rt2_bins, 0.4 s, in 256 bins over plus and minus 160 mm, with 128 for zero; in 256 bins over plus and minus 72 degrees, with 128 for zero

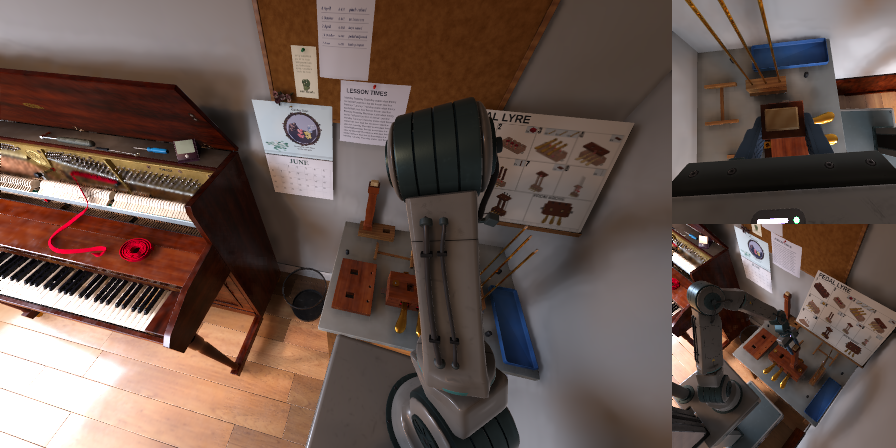R 474 -80 325, 3 -53 -85, -100 -5 0, 44. Base. Camera -2 172 920, 62 18 -76, 28 -96 0

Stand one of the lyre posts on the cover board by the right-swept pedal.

0 128 128 128 128 129 128 117 128 128 128
